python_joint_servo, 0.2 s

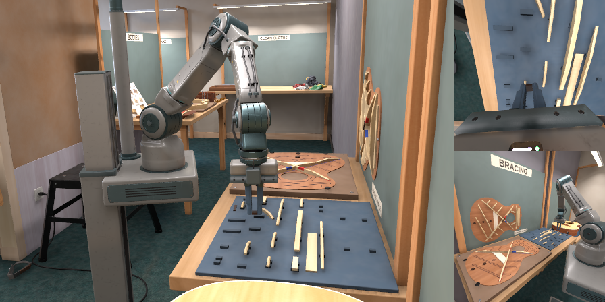R joints 33 41 -42 102 35 50 10, 295 -457 100, 1 -1 -100, 98 -19 1, 13. Torso joints 564. Base. Camera 134 -1399 482, 10 97 -24, 99 -11 -3
arm.servo_j([0.568, 0.717, -0.731, 1.786, 0.616, 0.873, 0.179])
arm.gripper.move(0.013)
torso.move(0.564)
base.move(0.000, 0.000, 0.000)

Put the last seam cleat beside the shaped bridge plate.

arm.servo_j([0.446, 0.650, -0.734, 1.900, 0.588, 0.822, 0.225])
arm.gripper.move(0.009)
